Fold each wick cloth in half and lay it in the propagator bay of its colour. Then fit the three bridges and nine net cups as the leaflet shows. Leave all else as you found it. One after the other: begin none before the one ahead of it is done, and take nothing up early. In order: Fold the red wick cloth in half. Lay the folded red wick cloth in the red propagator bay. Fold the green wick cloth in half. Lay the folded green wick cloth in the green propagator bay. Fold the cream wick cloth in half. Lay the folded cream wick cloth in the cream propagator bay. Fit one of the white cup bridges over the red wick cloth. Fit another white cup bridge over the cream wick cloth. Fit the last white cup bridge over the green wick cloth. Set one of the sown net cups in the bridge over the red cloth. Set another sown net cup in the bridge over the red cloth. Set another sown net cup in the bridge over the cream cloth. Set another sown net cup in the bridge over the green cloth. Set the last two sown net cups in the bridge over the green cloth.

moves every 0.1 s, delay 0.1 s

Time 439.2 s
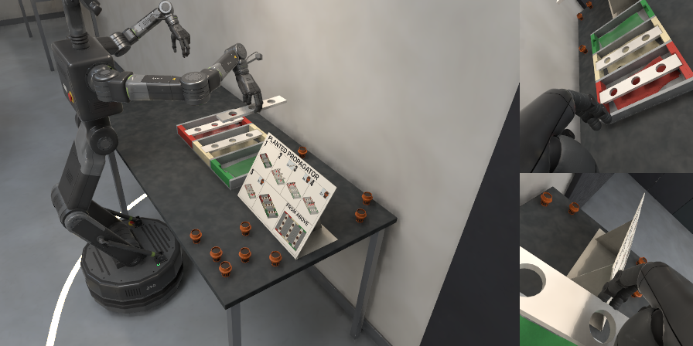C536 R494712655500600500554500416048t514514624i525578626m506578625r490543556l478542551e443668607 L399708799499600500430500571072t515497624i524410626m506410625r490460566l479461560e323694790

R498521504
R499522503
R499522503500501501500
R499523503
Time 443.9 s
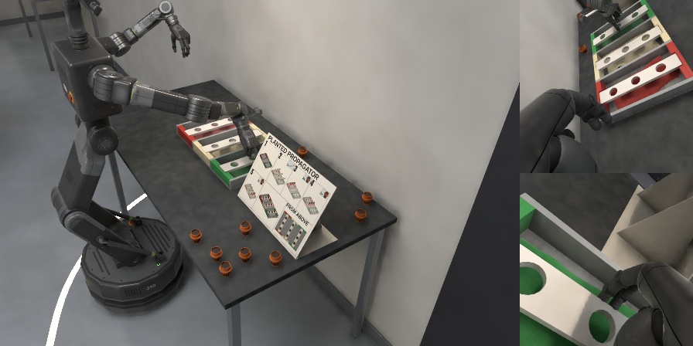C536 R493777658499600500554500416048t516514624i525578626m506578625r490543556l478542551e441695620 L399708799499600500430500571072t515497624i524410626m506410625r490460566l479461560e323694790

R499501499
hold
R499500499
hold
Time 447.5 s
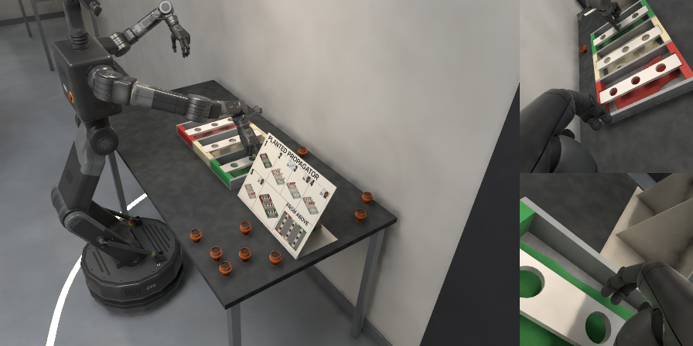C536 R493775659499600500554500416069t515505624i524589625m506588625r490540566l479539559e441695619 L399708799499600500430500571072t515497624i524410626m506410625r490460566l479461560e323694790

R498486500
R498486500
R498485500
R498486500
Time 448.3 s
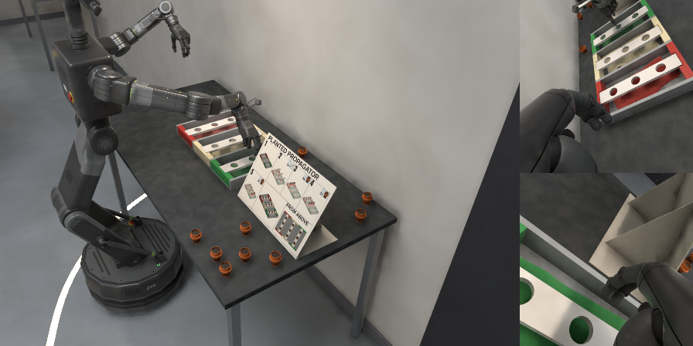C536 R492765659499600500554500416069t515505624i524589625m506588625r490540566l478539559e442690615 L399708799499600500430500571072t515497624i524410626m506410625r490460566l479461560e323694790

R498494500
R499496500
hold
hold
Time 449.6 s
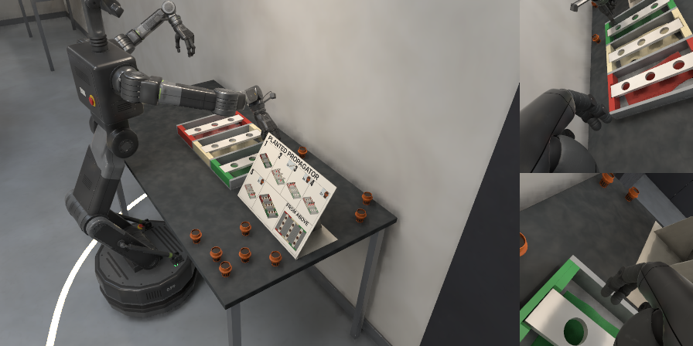C536 R515764672499600500563501423069t515505624i524589625m506588625r490540566l478539559e470689623 L406708800499600500422499562072t515497624i524410626m506410625r490460566l479461560e331694782

B507491510
hold
R495495499
hold
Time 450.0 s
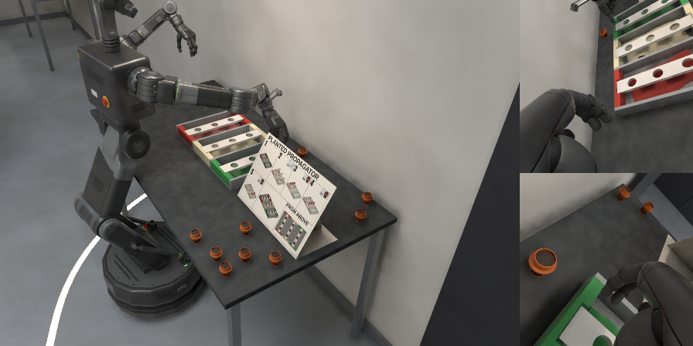C536 R521763678499600500567500425069t515505624i524589625m506588625r490540566l478539559e479689626 L406708801499600500419500559072t515497624i524410626m506410625r490460566l479461560e332695780

hold
hold
hold
hold
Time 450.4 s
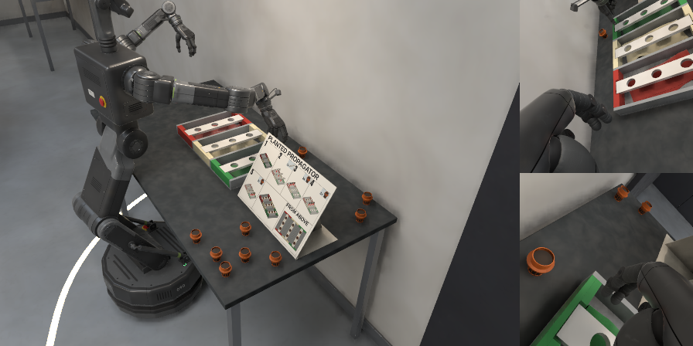C536 R521763678499600500566500425069t515505624i524589625m506588625r490540566l478539559e478689626 L406708801499600499419500559072t515497624i524410626m506410625r490460566l479461560e333694780

hold
hold
hold
R504500500500497500500t500503500i500496500m500497500
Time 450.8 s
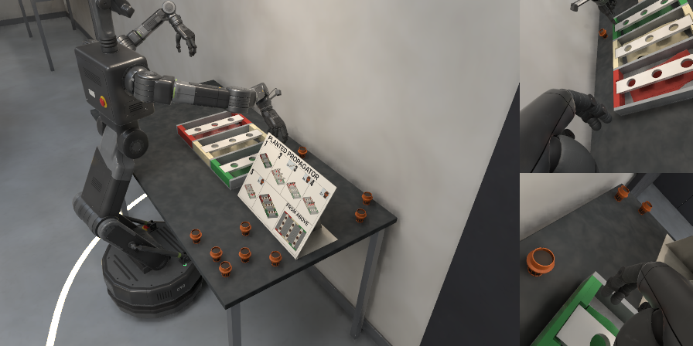C536 R520763677500600500567500425069t515505624i524589625m506588625r490540566l478539559e478689626 L406708801500600500419500559072t515497624i524410626m506410625r490460566l479461560e333694780

R508500500500494500500t500506500i500494500m500495500
R512500500500490500500i500494500m500495500
R515499500500487500500t500505500i500495500m500495500
R518499501500485500500t500504500m500498500
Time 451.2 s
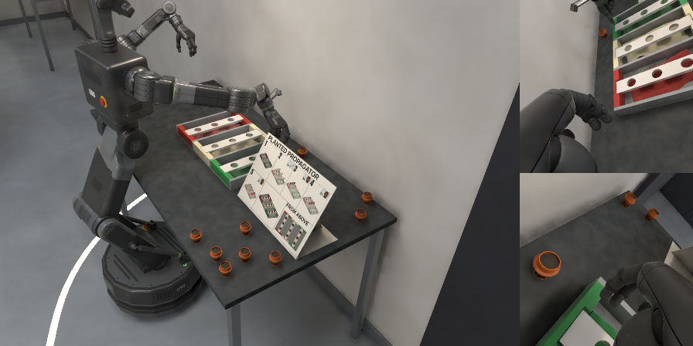C536 R523763678499600500572500431059t515509624i524584625m506584625r490540566l478539559e478689625 L406708801499600499419500559072t515497624i524410626m506410625r490460566l479461560e333694780

R520499501500484499500t500517499i499492500m500492499r500500498l500501498
R521500502501484499500t500502500i500499500m500498500r499500500l501500500
R522500502501483499500t500513499i500493500m500493499r500500498l501500499
R521500502501483500500t500493500i501503500m500503500r500500501l500500501
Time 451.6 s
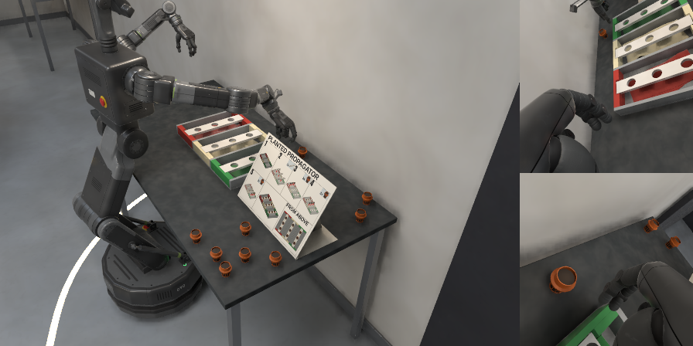C536 R531763679500600499585500447042t515520624i523577625m506578625r490540565l478539558e479688624 L406708801500600499419500559072t515497624i524410626m506410625r490460566l479461560e333694780

R520500501500483500500l500500501
R519501501500484499500
R518502501500484499500i500502500
R516503501501486500500e500500500
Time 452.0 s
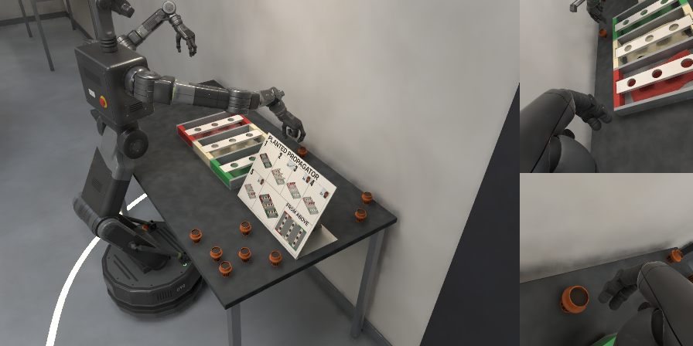C536 R540764680500600499595500468050t515515624i524580625m506580625r490540566l479539559e479689622 L406708801500600499419500559072t515497624i524410626m506410625r490460566l479461560e333694780

R514504501501489500500e500500504
R512505501501490499500
R510506501500491499500
R509508500500491500500
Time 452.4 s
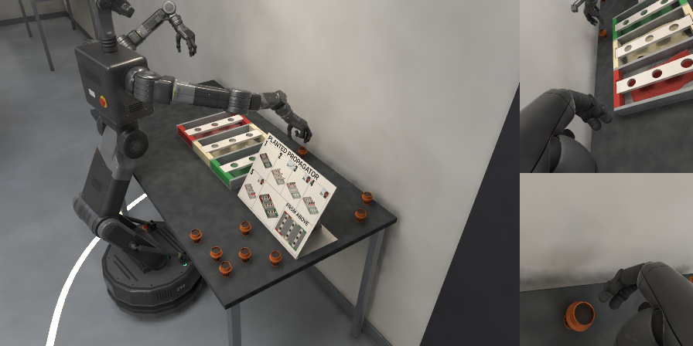C536 R546766680500600500599500485052t515513624i524580625m506580625r490540566l479539560e479689623 L406708801500600500419500559072t515497624i524410626m506410625r490460566l479461560e333694780

R509507501500491500500
R508507500500492500500
R508505500501493499500
R506505499501494499500
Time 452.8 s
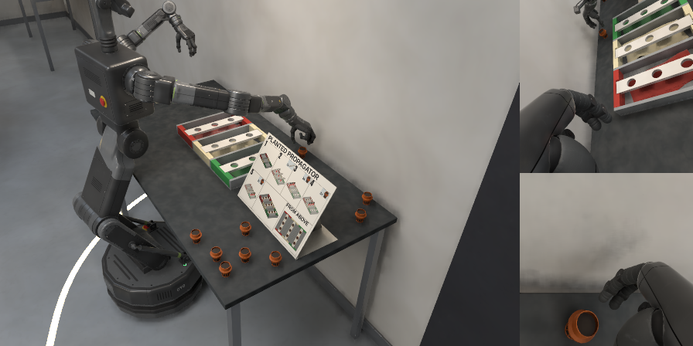C536 R550769681500600499600500497052t515513624i524580625m506580625r490540566l479539560e478691624 L406708801499600500419500559072t515497624i524410626m506410625r490460566l479461560e333694780

R504503500500495500500
R502501500500497500500
hold
hold
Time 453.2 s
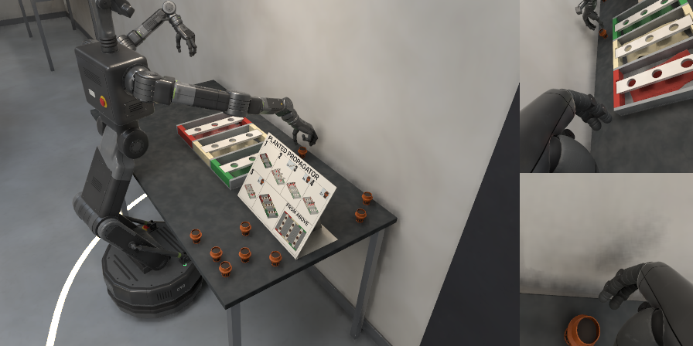C536 R552771681500600500600500504052t515513624i524580625m506580625r490540566l479539560e478693625 L406708801499600500419500559072t515497624i524410626m506410625r490460566l479461560e333694780

hold
R499500500
R498502500
R498504500
R498505500
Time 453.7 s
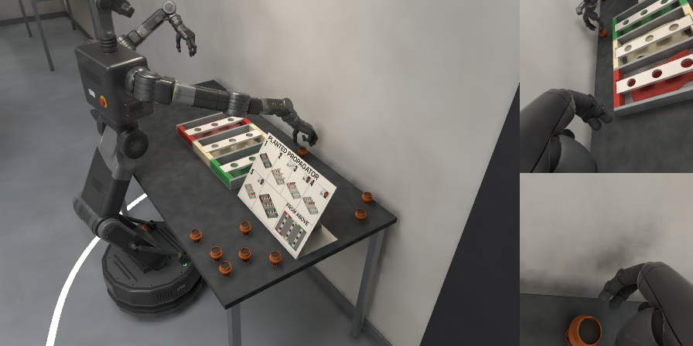C536 R552772681500600500600500504052t515513624i524580625m506580625r490540566l479539560e477693625 L406708801499600500419500559072t515497624i524410626m506410625r490460566l479461560e333694780

R498506500
R498507499
R499507499
R499507500
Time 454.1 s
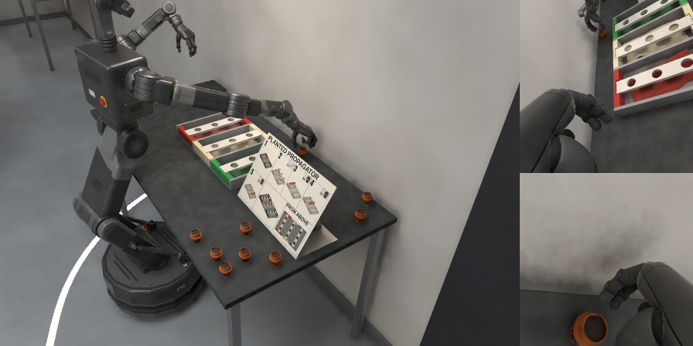C536 R552775681500600500600500504052t515513624i524580625m506580625r490540566l479539560e477695626 L406708801499600499419500559072t515497624i524410626m506410625r490460566l479461560e333694780

R499506500
R499505500
R499504499
R499503499
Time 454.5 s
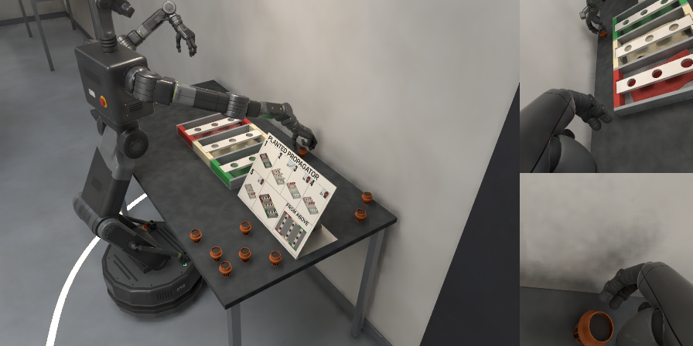C536 R552778681500600500600500504052t515513624i524580625m506580625r490540566l479539560e476697628 L406708801499600499419500559072t515497624i524410626m506410625r490460566l479461560e333694780

R499501499
R499500500
R499500500
hold
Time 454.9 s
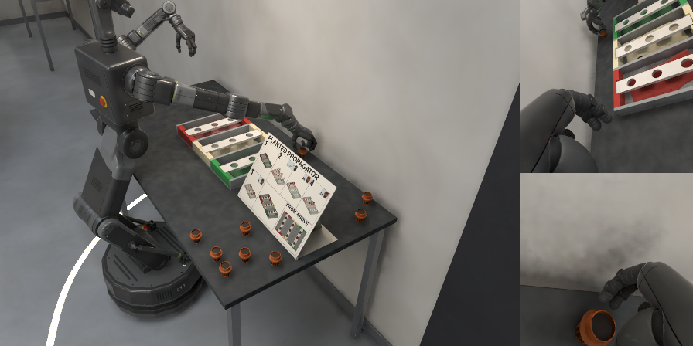C536 R552779681500600500600500504052t515513624i524580625m506580625r490540566l479539560e476697629 L406708801499600499419500559072t515497624i524410626m506410625r490460566l479461560e333694780

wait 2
Rt500506500i500495500m500495500
hold
Ri500495500
Rt500504500i500495500m500496500
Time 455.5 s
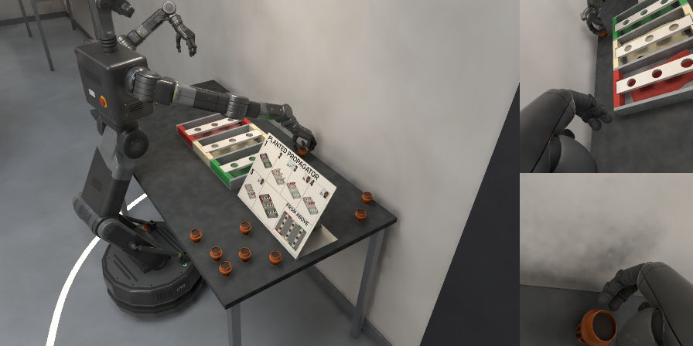C536 R552779681500600500600500504045t515517624i524577625m506577625r490540566l479539560e476698629 L406708801499600499419500559072t515497624i524410626m506410625r490460566l479461560e333694780

Rt500503500i500495500m500496500
Rt500503500i500495500m500496500
Rt500503500i500496500m500496500
Rt500503500i500496500m500496500
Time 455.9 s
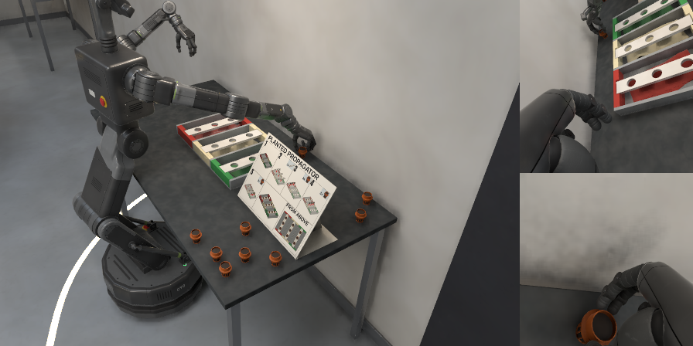C536 R552779681500600500600500504035t515521624i524571625m506572625r490540566l479539560e476698629 L406708801499600499419500559072t515497624i524410626m506410625r490460566l479461560e333694780

Rt499503500i500496500m500496500
Rt499500500i500496500m500501500
Rt500499500i500495500
Rt500501500i499500500m500500501
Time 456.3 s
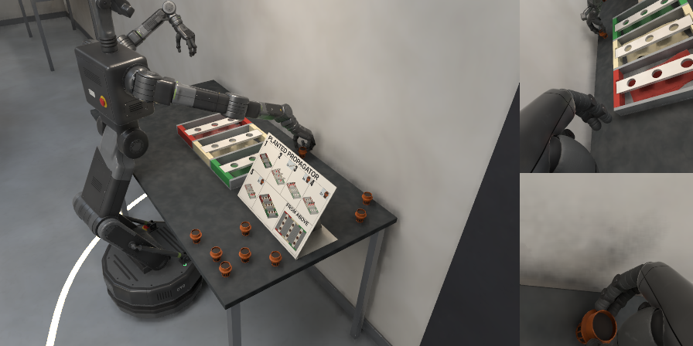C536 R552779681500600500600500504030t515523624i524567625m506569625r490540566l479539560e476698629 L406708801499600499419500559072t515497624i524410626m506410625r490460566l479461560e333694780

Rt501507499i499499500m500497500r500500499l500500499
Rr500500497l500500497
Rt500506499m500497499
Ri500497499r500500497
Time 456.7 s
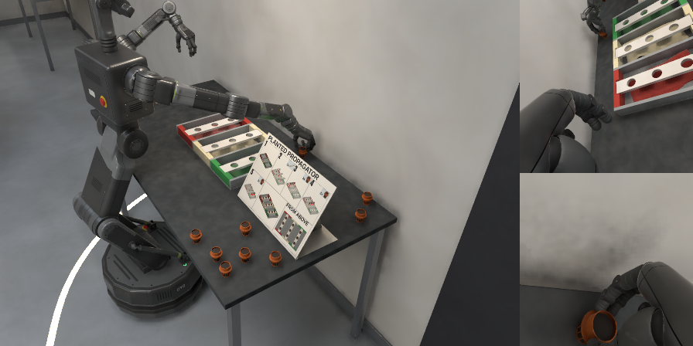C536 R552779681500600500600500504030t515524624i523567626m506570626r490540565l478539559e476698629 L406708801499600499419500559072t515497624i524410626m506410625r490460566l479461560e333694780

Rm500495498r500500497l501501498
Rt500506499l501501498
Rr500501498l501501498
Rt501507499r500501498l500501498
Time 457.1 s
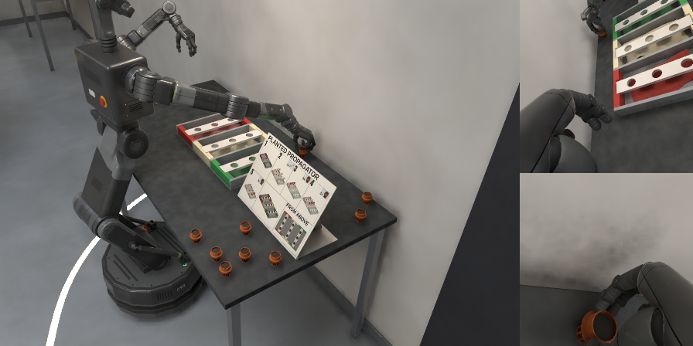C536 R552779681500600500600500504029t515523624i524566625m506570626r490540561l479540555e476698629 L406708801499600499419500559072t515497624i524410626m506410625r490460566l479461560e333694780

hold
Rr500501498l500501498
R499497499
R499495499t500508499r500501498
R499493499
R499491499
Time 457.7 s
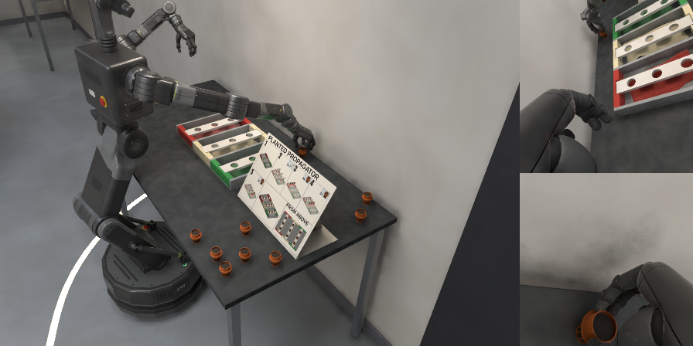C536 R552779681500600500600500504029t515524624i524566625m506570626r490542558l479541553e476697629 L406708801499600499419500559072t515497624i524410626m506410625r490460566l479461560e333694780

R499490499i500497499m500494498l500500499
R498490499t501508498r499501499
R497489500
R497487500
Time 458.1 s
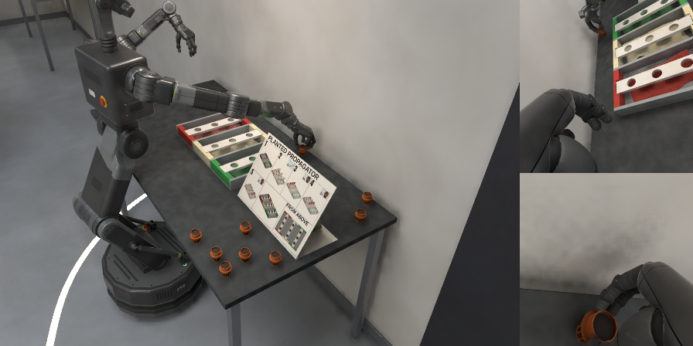C536 R552776681500600500600500504029t515524625i524566625m507570626r490542557l478541552e477695627 L406708801499600499419500559072t515497624i524410626m506410625r490460566l479461560e333694780

R495484502500499500500
R494483503r500500499
R492482504500498500500e503487493
R492481503500498500500
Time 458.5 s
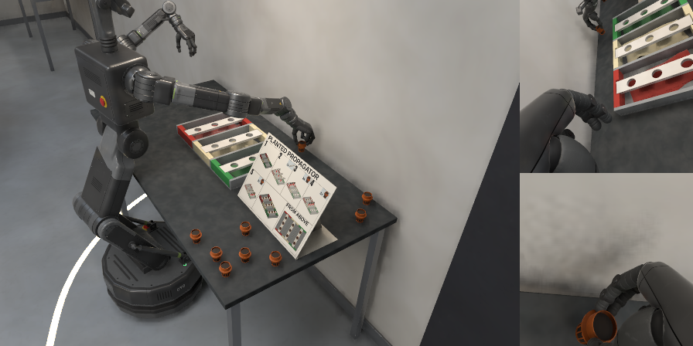C536 R550771682500600500600500505029t515524624i524566625m507570626r490543557l478541552e478692624 L406708801499600499419500559072t515497624i524410626m506410625r490460566l479461560e333694780

R491481504500498500500
R490482506500498500500
R488485508500497500500
R485488511500497500500
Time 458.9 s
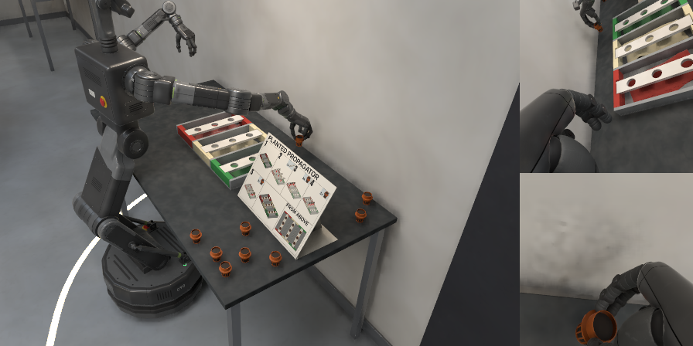C536 R547764684500600500600500508029t515524624i524566625m507570626r490542556l478541551e479688621 L406708801499600499419500559072t515497624i524410626m506410625r490460566l479461560e333694780

R482491513500496500500
R479494515500495501500
R477496517500494501500
R475498519500494500500
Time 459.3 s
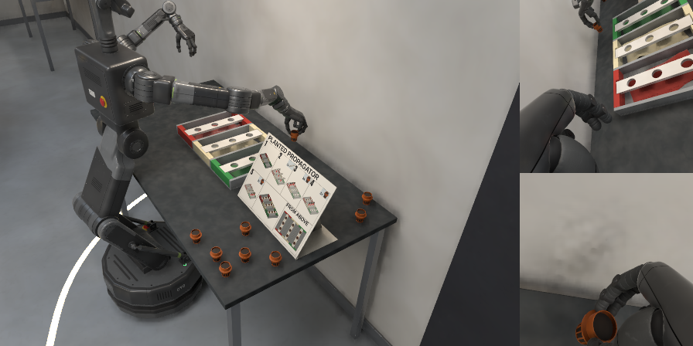C536 R541760689500600500599500513029t515524624i524566625m507570626r490542556l478541551e479686620 L406708801499600499419500559072t515497624i524410626m506410625r490460566l479461560e333694780

R474498520500494500500e500497506
R474499519500494500500e500496506
R475498519500495500500
R475499519500495500500
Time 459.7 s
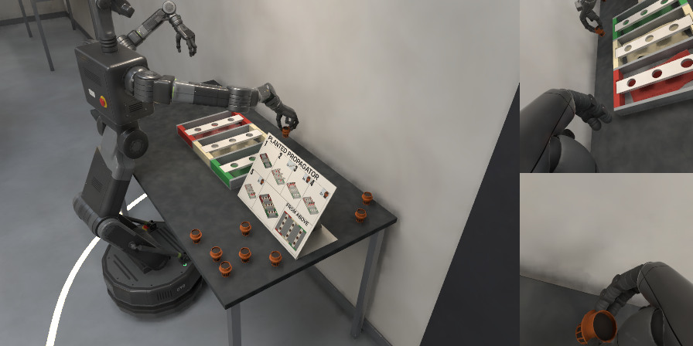C536 R531760697500600500598500521029t515524624i524566625m507570626r490542556l478541551e479685621 L406708801499600499419500559072t515497624i524410626m506410625r490460566l479461560e333694780

R475499519500495500500
R475499519500494500500
R475498519500494501500
R475498519500494501500
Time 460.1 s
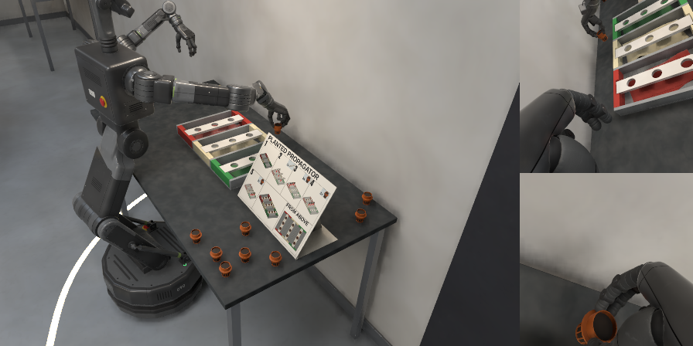C536 R521760705501600500596500528029t515524624i524566625m507570626r490542556l478541551e479686624 L406708801499600499419500559072t515497624i524410626m506410625r490460566l479461560e333694780

R475498519501494500500e499499512
R475499519501494500500
R475498519500495500500
R475499518500495500500
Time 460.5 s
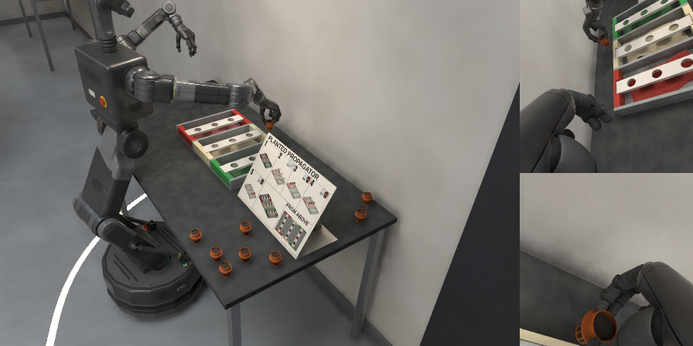C536 R512760713500600500593500536029t515524624i524566625m507570626r490542556l478541551e479686628 L406708801500600499419500559072t515497624i524410626m506410625r490460566l479461560e333694780

R474499519500494500500
R476499518500494500500
R476498519500494500500e497500516
R476498518500495500500e497498517
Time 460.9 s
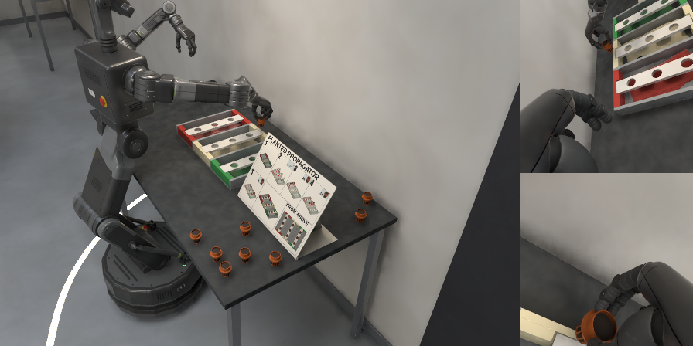C536 R502760721500600500590500543029t515524624i524566625m507570626r490542556l478541551e478687633 L406708801500600499419500559072t515497624i524410626m506410625r490460566l479461560e333694780

R475498519500495500500
R475499518500494500500
R475498519500494500500
R475498519500494500500
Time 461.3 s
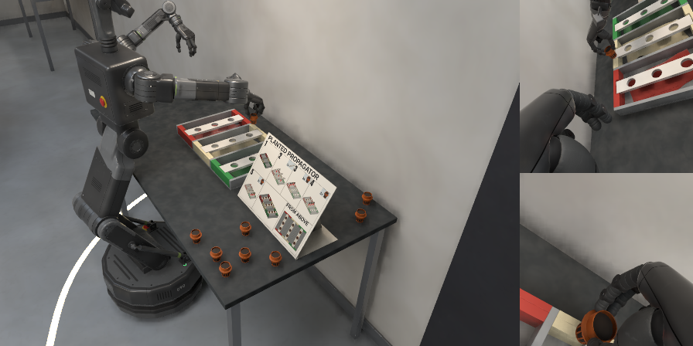C536 R492759728500600500587500550029t515524624i524566625m507570626r490542556l478541551e476687640 L406708801500600499419500559072t515497624i524410626m506410625r490460566l479461560e333694780

R476498518500495500500
R476499518501495500500e494500517
R475499518501494500500
R476499517500494500500t502509499m499493498r500501499l500501499
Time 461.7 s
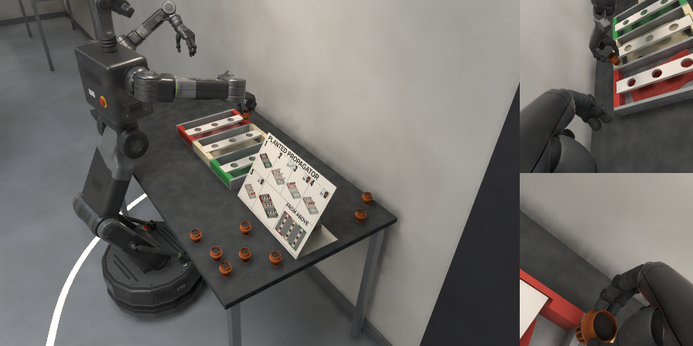C536 R483759736500600500583500556029t515524624i524566625m507570626r490542556l478541551e474688646 L406708801500600499419500559072t515497624i524410626m506410625r490460566l479461560e333694780

R477499516500495500500
R479500514500496500500
R481502512500496500500
R482503510500496500500
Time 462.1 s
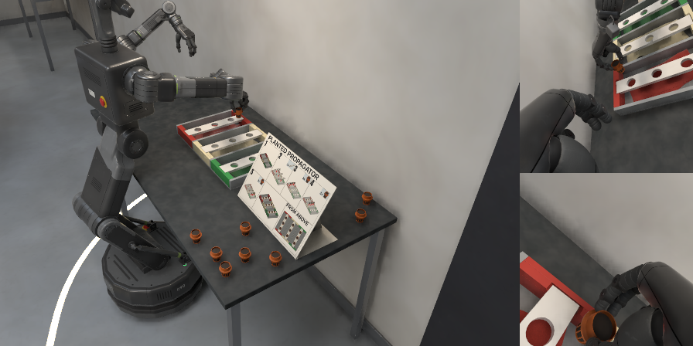C536 R474759743500600500579500562029t516524625i524566625m506570626r490543556l478542551e471689653 L406708801500600499419500559072t515497624i524410626m506410625r490460566l479461560e333694780

R482503509501496500500
R484503508501497500500t499509498m500494498e494501511
R487504506500497500500
R491505504500498500500t499509498i499495500
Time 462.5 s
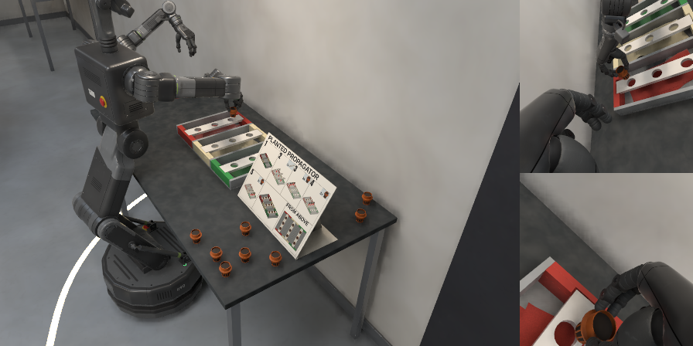C536 R467761747500600500575500566027t516524625i524566625m506568625r490543556l478542550e469690657 L406708801500600499419500559072t515497624i524410626m506410625r490460566l479461560e333694780

R495505502t500508498i499496499m500496499
R498506500t500506498m500497499r500499501l501499501
R500505498i499497499r500499502l501499502
R500504498t500507499
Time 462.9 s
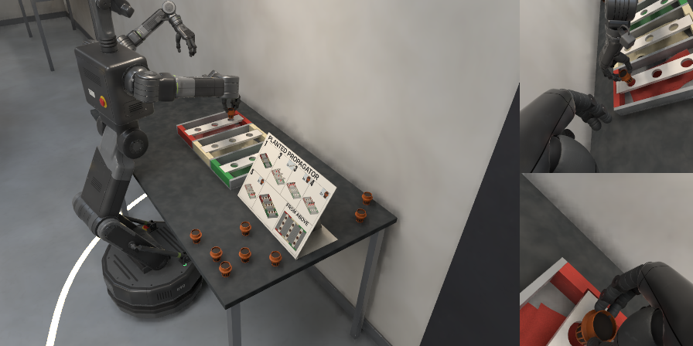C536 R464764749500600500574500567027t515524624i524566625m506568625r490543556l478542551e467691659 L406708801500600499419500559072t515497624i524410626m506410625r490460566l479461560e333694780

Ri500497500
hold
hold
hold
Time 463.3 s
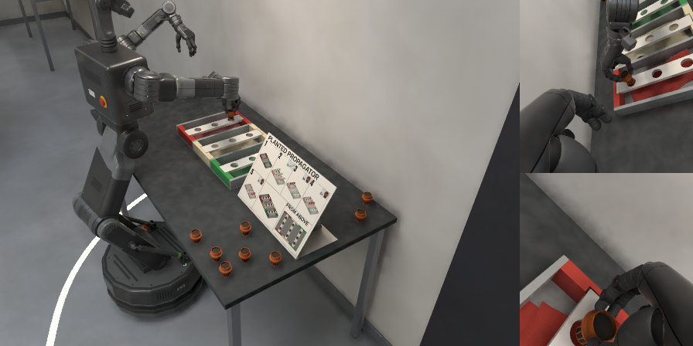C536 R464765749500600500574500567028t515524624i524566626m506568625r490542558l478541552e467692659 L406708801500600499419500559072t515497624i524410626m506410625r490460566l479461560e333694780

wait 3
R501498498
hold
hold
R500499498
hold
hold
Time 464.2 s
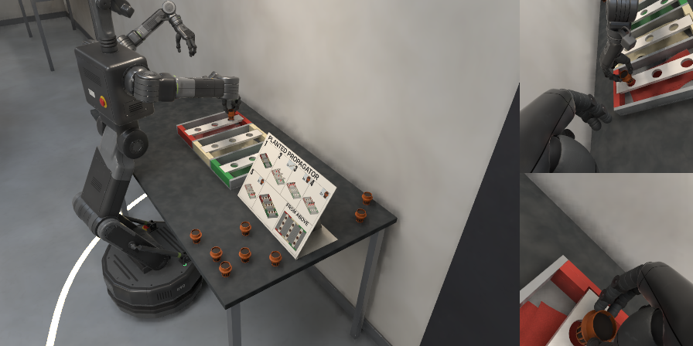C536 R465765749500600500574500567028t515524625i524566626m506568625r490542558l478541552e467692659 L406708801500600499419500559072t515497624i524410626m506410625r490460566l479461560e333694780

R500500499
R500501499
R499502499
R499503499
R500504499
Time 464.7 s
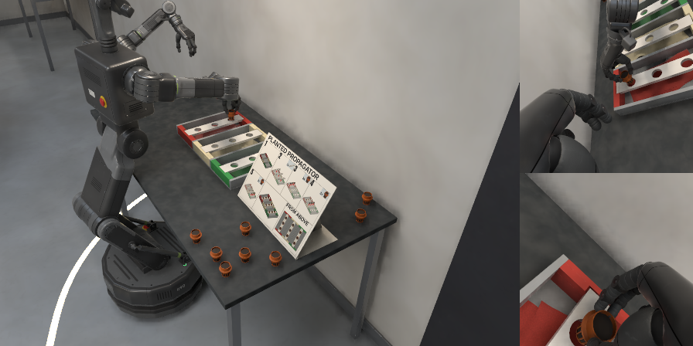C536 R465765749500600500574500567028t515524625i524566626m506568625r490542558l478541552e467693659 L406708801500600499419500559072t515497624i524410626m506410625r490460566l479461560e333694780

R500504499
R500505499
R499505499
R499505499
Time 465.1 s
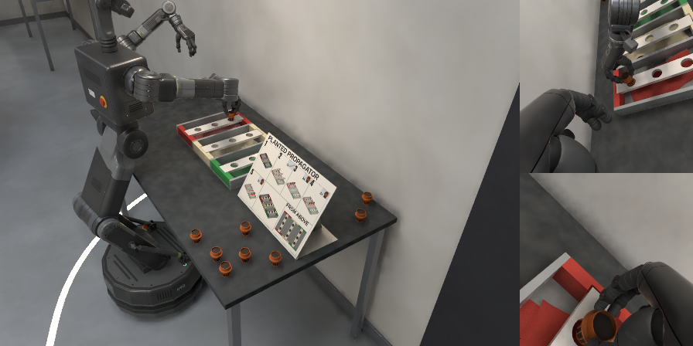C536 R465767749500600500574500567028t515524625i524566626m506568625r490542558l478541552e467694659 L406708801500600499419500559072t515497624i524410626m506410625r490460566l479461560e333694780

R499504499
R499504499
R499504499
R500504499
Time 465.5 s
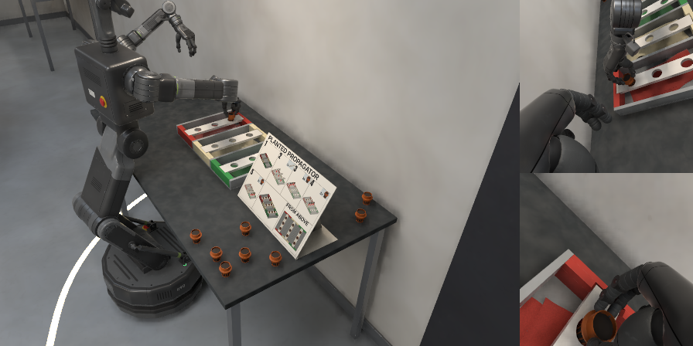C536 R464770749500600500574500567028t515524625i524566626m506568625r490542558l478541552e466695659 L406708801500600499419500559072t515497624i524410626m506410625r490460566l479461560e333694780

R500505499
R500504498i499496499m500498500r500500501
R499504498
R500503498
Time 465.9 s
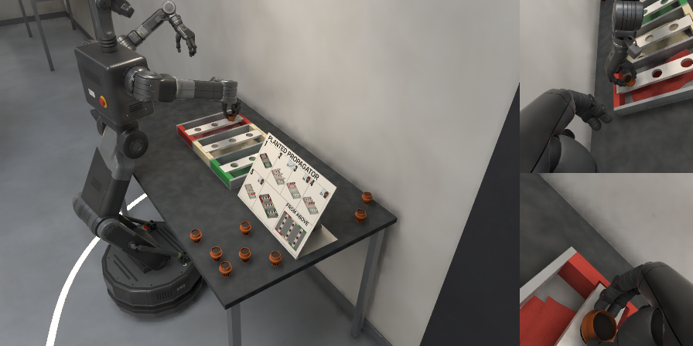C536 R464772749500600500574500567028t515524625i524566626m506568625r490542558l478541552e465697660 L406708801500600499419500559072t515497624i524410626m506410625r490460566l479461560e333694780

R500503499
R500502499
R500502499
Rm500496499
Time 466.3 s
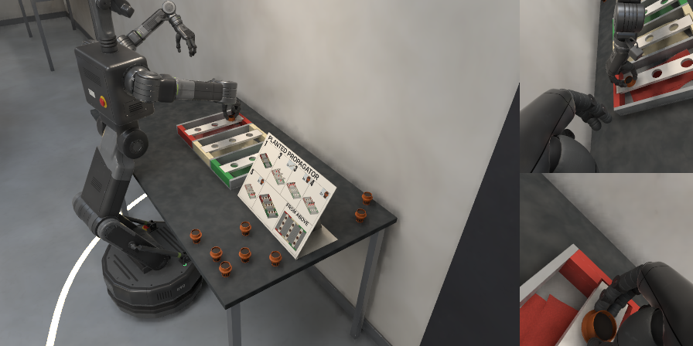C536 R464774749500600500574500567028t515524625i524566626m506569626r490542558l478541553e465698660 L406708801500600499419500559072t515497624i524410626m506410625r490460566l479461560e333694780

R500501499r500500499
R500501498t500508498
R500501498i499496499
R500499499t500510498i499495499
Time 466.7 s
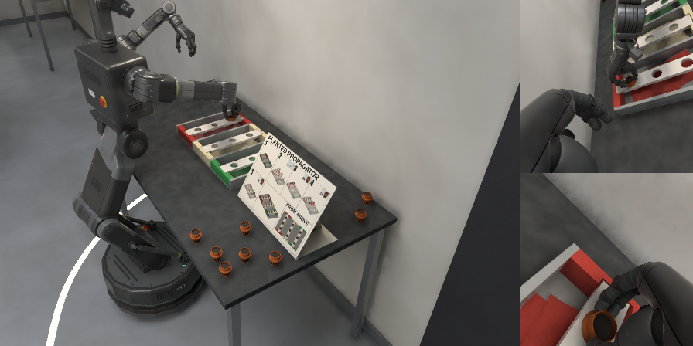C536 R464774749500600500574500567027t515524625i524566626m506568625r490542558l478541552e465698660 L406708801500600499419500559072t515497624i524410626m506410625r490460566l479461560e333694780

Rr500501499l500500499
hold
R500499498t501509498r500501498
hold
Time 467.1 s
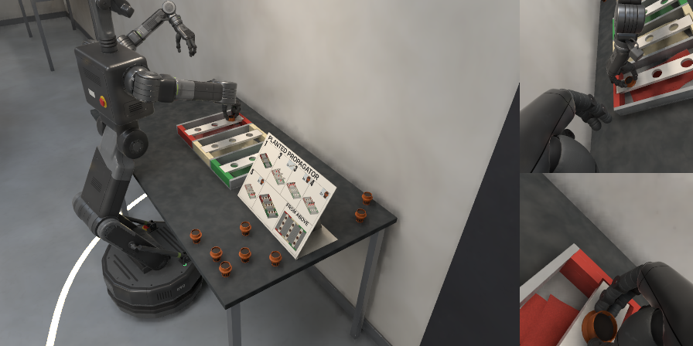C536 R464774749500600500574500567027t514524624i524565626m506568626r490543557l478541552e465698660 L406708801500600499419500559072t515497624i524410626m506410625r490460566l479461560e333694780

hold
R500500498
R500502498
R500504498
R500505498
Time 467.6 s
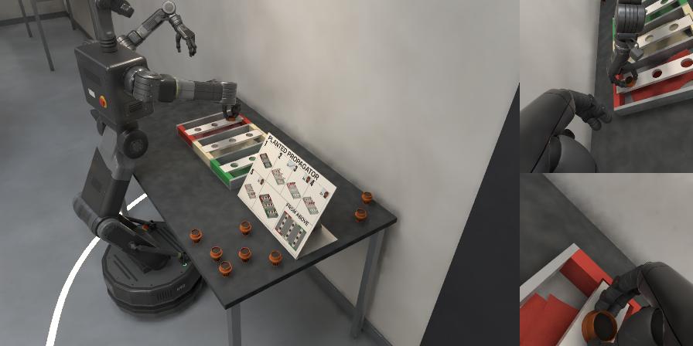C536 R464774749500600501574499567027t514524624i524565626m506568625r490543556l478541551e465698660 L406708801500600499419500559072t515497624i524410626m506410625r490460566l479461560e333694780

R500506498
hold
hold
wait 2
R499504497
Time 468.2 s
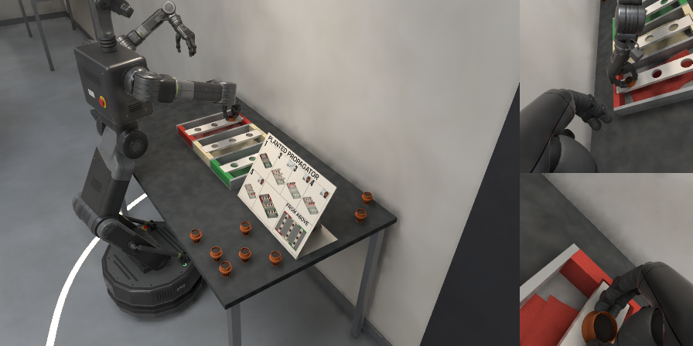C536 R464774749501600501574499567027t514523624i524565625m506567625r490543556l478541551e464698660 L406708801500600499419500559072t515497624i524410626m506410625r490460566l479461560e333694780

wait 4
R499503498
R499502498
hold
R499501498
R499500498t502511498m501498500l500501499
R500499498
R500499498
